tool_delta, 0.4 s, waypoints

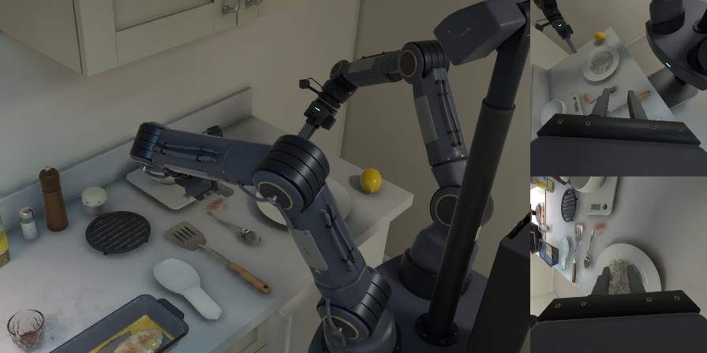R 131 918 1510, -53 76 -37, 29 57 77, 30. L -51 767 1095, 56 68 48, 30 38 -88, 32. Camera 1054, 2 56 83, 100 -4 0

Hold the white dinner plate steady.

R413579470517485529500 L451450559462490533500
